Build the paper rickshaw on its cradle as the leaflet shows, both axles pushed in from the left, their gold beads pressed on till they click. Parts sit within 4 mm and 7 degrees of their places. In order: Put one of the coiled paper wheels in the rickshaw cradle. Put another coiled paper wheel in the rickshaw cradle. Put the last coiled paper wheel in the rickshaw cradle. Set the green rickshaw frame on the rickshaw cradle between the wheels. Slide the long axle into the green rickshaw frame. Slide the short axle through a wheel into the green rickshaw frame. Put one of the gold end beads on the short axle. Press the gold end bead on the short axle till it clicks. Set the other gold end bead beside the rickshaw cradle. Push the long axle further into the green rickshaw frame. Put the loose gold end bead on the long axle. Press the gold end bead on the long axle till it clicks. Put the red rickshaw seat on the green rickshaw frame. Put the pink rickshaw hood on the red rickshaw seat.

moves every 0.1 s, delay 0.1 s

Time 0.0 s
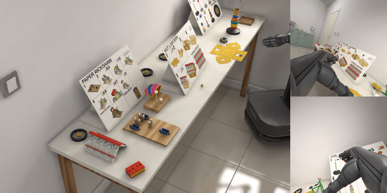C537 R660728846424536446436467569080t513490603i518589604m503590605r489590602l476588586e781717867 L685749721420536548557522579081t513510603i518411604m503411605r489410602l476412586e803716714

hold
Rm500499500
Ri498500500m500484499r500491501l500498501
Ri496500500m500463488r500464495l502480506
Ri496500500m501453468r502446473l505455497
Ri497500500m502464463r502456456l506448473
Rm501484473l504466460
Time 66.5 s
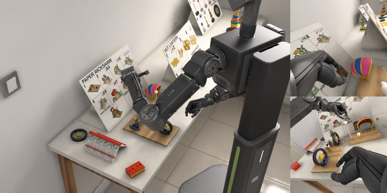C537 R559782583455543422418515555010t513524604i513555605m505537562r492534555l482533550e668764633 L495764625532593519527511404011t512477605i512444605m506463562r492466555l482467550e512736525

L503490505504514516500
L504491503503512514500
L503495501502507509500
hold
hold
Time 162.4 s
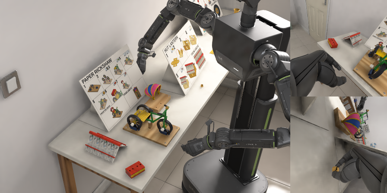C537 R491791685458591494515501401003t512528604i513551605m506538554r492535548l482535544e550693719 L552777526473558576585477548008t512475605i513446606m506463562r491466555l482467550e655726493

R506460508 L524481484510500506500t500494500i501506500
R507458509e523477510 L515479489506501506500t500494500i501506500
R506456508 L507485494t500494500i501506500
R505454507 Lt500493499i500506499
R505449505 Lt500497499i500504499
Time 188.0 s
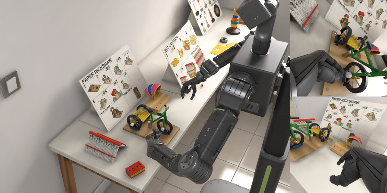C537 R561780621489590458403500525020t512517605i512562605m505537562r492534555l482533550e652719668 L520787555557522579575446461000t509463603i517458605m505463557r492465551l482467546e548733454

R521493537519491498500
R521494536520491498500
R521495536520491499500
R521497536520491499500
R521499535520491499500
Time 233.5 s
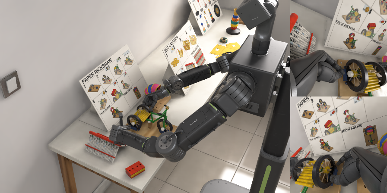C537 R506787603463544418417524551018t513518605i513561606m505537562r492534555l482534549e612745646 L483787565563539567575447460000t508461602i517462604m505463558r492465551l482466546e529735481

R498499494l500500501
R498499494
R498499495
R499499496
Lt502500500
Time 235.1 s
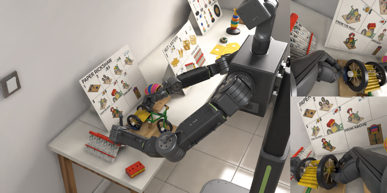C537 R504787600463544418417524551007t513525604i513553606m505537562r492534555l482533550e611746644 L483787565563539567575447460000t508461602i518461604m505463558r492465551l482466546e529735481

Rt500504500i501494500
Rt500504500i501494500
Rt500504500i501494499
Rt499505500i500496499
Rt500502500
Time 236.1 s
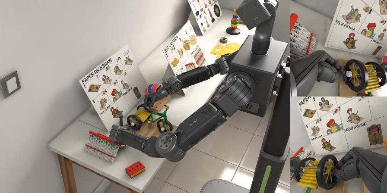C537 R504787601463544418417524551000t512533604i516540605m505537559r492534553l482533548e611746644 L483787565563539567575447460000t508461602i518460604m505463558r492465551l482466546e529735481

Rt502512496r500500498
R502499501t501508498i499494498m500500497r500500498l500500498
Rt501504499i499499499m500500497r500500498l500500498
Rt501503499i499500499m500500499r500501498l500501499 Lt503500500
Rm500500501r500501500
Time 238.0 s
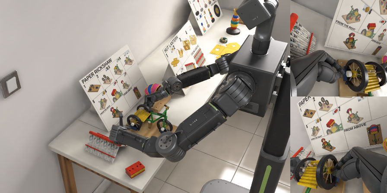C537 R504787600463544418417524551000t512532604i516540605m505537558r492534552l482533547e611746644 L483787565563539567575447460000t508461602i518461604m505463558r492465551l482466546e529735481

Rt501504499l501500499
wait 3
Rt500503499
Rt500500499i500504501m500500501l500500501
Rt500492500i499512502m500500503r500500502
Rt500488500i498521502m500500504r500499502l500499502
Rt501488500i498518500r500499502l500499502
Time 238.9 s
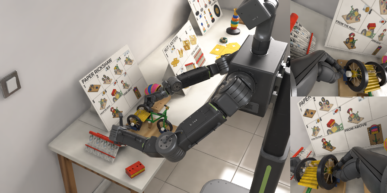C537 R504787600463544418417524551000t512530604i516542605m505537559r492534552l482533547e611746644 L483787565563539567575447460000t508461602i518461604m505463558r492465551l482466546e529735481

Rt500493500i498511499r500500502
Ri499504499l500500501
Rt500500501
Rt500501500i499499499l500501501 L502499501
R502500501 L503499504
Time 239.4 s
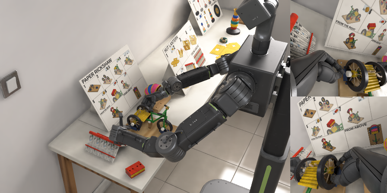C537 R504787600463544418417524551016t512519605i513559606m505537562r492534555l482532550e611746644 L483787565563539567575447460000t508461602i518461604m505463558r492465551l482466546e529735481

R503500503t501501500 L505499507
R505499506 L506499508
R506499507 L506499508
R506499507 L505499506
R505499507 L504499504
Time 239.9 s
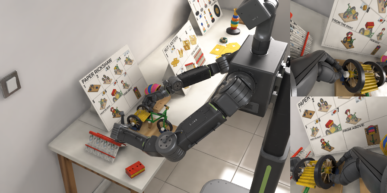C537 R505787602463544418417524551015t513520605i513558605m505537562r492534555l482533550e612746645 L485787568563539567575447460000t508461602i518461604m505463558r492465551l482466546e529736481

R504499505
hold
hold
hold
R510493499505497495500t500496500i500504501
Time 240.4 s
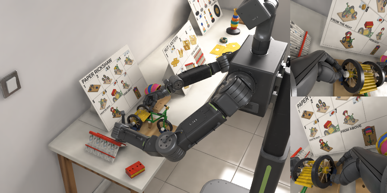C537 R506787604463544418417524551015t513520605i513558605m505537562r492534555l482533550e613745647 L485787568563539567575447460000t508461602i518461604m505463558r492465551l482466546e529736482

R518487499511495490500
R524483500515493486500i500504500
R525484499516493485500i500501500
R526488499516492485500
R525491498515492485500e494481514
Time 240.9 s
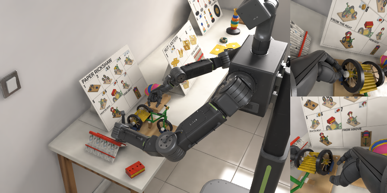C537 R515782604478564426418529549020t513516605i513562606m505537562r492534555l482533550e614741651 L485787568563539567575447460000t508461602i518461604m505463558r492465551l482466546e529736482

R524493498515492486500
R522494499513493487500
R516496500509495491500
hold
R503499499
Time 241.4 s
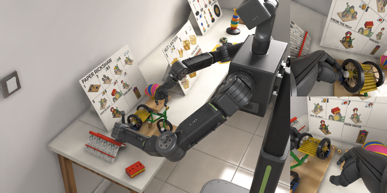C537 R524780604498579439419534547020t513516605i513562606m505537562r492534555l482533550e612735656 L485787568563539567575447460000t508461602i518461604m505463558r492465551l482466546e529736482

hold
hold
R490501501506499504500t500502500i500498500
R479503503512498509500
R472506504516497512500 Lt501500500
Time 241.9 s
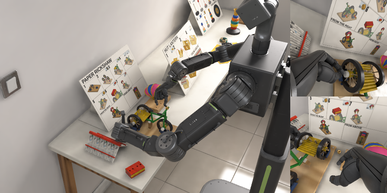C537 R521781605496583444417528548019t513518605i513561606m505537562r492534555l482533550e610735654 L486787568563539567575447460000t508461602i518461604m505463558r492465551l482466546e529736482

R469507505516497513500
R466511507516497513500
R465516509514497512500 Lt502500500
R470519510509498508500
R477518509
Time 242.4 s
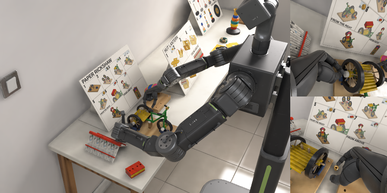C537 R505787608483591462411503546018t513518605i513561606m505537562r492534555l482533550e602738647 L485787568563539567575447460000t508461602i518461604m505463558r492465551l482466546e529736482

R487512507502501502500e490500492
hold
hold
hold
hold
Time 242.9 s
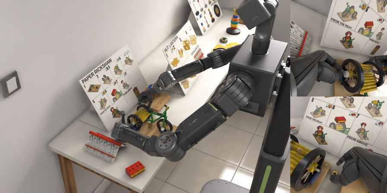C537 R502791610481591464412500547018t513518605i513561606m505537562r492534555l482533550e599738645 L485787568563539567575447460000t508461602i518461604m505463558r492465551l482466546e529736482

R500507501
R499514503
R500518503
R501515501
R501509500
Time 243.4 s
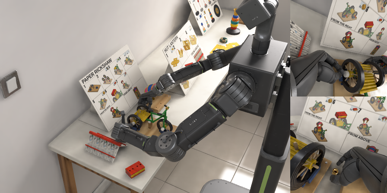C537 R501796610481591464412501547018t513518605i513561606m505537562r492534555l482533550e599739643 L485787568563539567575447460000t508461602i518461604m505463558r492465551l482466546e529736482

hold
Lt502499500
hold
hold
R502501500t500505500i500493500
R502501501
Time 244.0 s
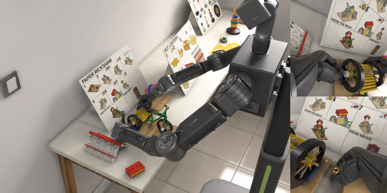C537 R501797611481592464412500547017t513518605i513560606m505537562r492534555l482533550e599740643 L485787568563539567575447460000t508461602i518460604m505463558r492465551l482466546e529736482

Rt500505500i500493500
Rt500505500i501493500
Rt500504500i501493500
Rt500505500i501493500
Rt500501500i500496499
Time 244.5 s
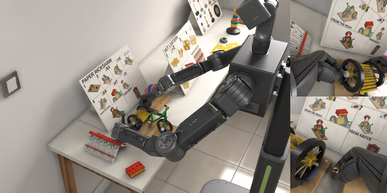C537 R501797611481592465412500547006t513525605i513551606m505537562r492534555l482533550e599740643 L485787568563539567575447460000t508461602i518460604m505463558r492465551l482466546e529736482

Rt500506498i501493497m500500499r500500499l500500499
Rt500509497i501491496m500500497r500500497l500500498
Rt500511497i501491497l501500498
Rt501510497m500500497l501500498
Rt501509498m500500497r500500498l501500498
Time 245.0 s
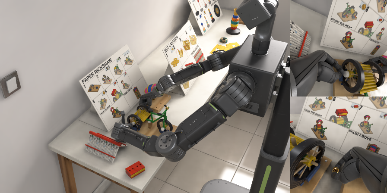C537 R501797611481592465412500547004t512526605i513549606m505537560r492534553l482533548e599740643 L485787568563539567575447460000t508461602i518460604m505463558r492465551l482466546e529736482

Rr500500498l500500498
R502501499
Rm500500497r500500498l500500498
hold
hold
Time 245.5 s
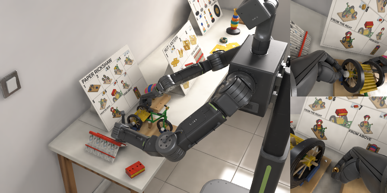C537 R501797611481592464412500547004t513526605i513549606m505537556r492534551l482533546e599740643 L485787568563539567575447460000t508461602i518460604m505463558r492465551l482466546e529736482

R502499499r500500498l500501499
R502495499
R502487499 Lt503499500
R504478499500499500500t501508498r500501499
R517476497501493500500t501506498i501494498 Li499500500
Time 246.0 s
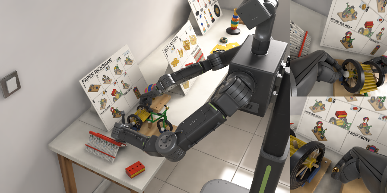C537 R501794611481591464412500547004t513526605i513549606m505537555r492534549l482534544e599739643 L485787568563539567575447460000t508461602i518460604m505463558r492465551l482466546e529736482

R531479494502487500500m500500501r500501500l500500501e518486525
R543484491502482499500m500500502r500500501 Lt502500500
R548487490503479499500t500507498 Li500501500
R550491489504479498500t500508498i501493498
R548493489507480499500t500509498i501492498
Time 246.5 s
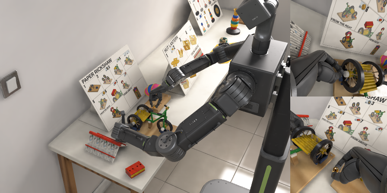C537 R519786607491593465403499523005t513525604i513549606m506537557r492535550l482534545e610733656 L486787568563539567575447460000t508461602i517460605m505463558r492465551l482466546e529736482

R541496491511483499500i501491497m500500499r500500499
R533499493516487500500t501509498i502490497m500500498l500500499
R525502495519491501500
R520505496520494502500
R517506497521495503500r500501499e498504497
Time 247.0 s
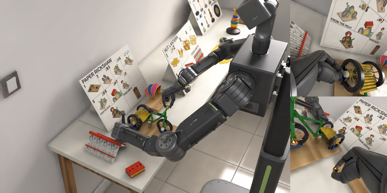C537 R534786605494599488400495503004t513526605i514549606m506537555r492535549l482534544e616732659 L485787568563539567575447460000t508461602i517461604m505463558r492465551l482466546e529736482

R515506497521496504500t500507499i500493498
R514505497521497504500t500506499i500494498m500500501r500500501l501500501
R514506497521497504500 Li501500500
R515506498521497503500t501507498m500500502
R515507498521497503500
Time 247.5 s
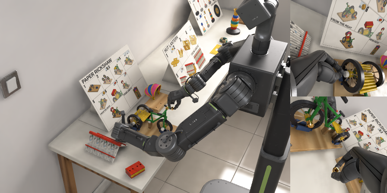C537 R539789605488598517401489496005t513525605i513549606m506537556r492535550l482534545e615734657 L485787568563539567575447460000t508461602i518461604m505463558r492465551l482466546e529736482

R515507498521496503500
R514507497521496504500
R513507496521496504500e516529479
R514508497521497504500e534543468
R515508499522498504500e541543465
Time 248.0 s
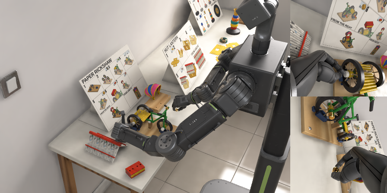C537 R545792605481586547402486486005t513526605i513549606m506537557r492535550l482534545e616741652 L485787568563539567575447460000t508461602i518461604m505463558r492465551l482466546e529736482

R516508500522497504500e536533468
R516509500522497504500t500507498i501492498r500499501e529524473
R514508499521497504500t500508498e522517478
R510506500514498503500i501491497m500500499r499500500e513510486 Li499500500
Rt500506499i501493498
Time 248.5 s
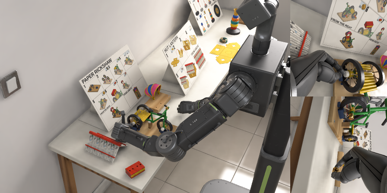C537 R551795605473564572404486476004t513526605i513549606m506537557r492534551l482534545e632756637 L485787568563539567575447460000t508461602i518461605m505463558r492465551l482466546e529736482

hold
R501500500501500500500t500507498m500500501
hold
hold
R501502500
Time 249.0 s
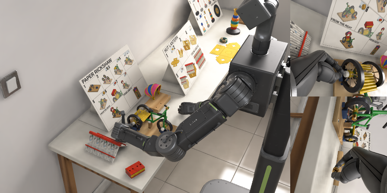C537 R552795606473562573404486476005t512526605i513549606m506537557r491535550l482534545e633757637 L485787568563539567575447460000t508461602i517460605m505463558r492465551l482466546e529736482

R501505500e505503495
R501506500e508504493
R501505500e508504493 Li501500500
hold
R501501500 Lt502500500
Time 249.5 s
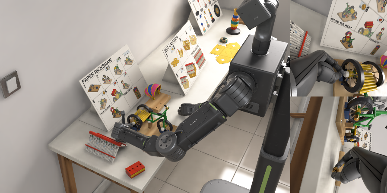C537 R552797605473562573404487476005t512526605i513549606m506537557r491535550l482534545e635758635 L485787568563539567575447460000t508461602i518461605m505463558r492465551l482466546e529736482

hold
hold
hold
hold
R501500501
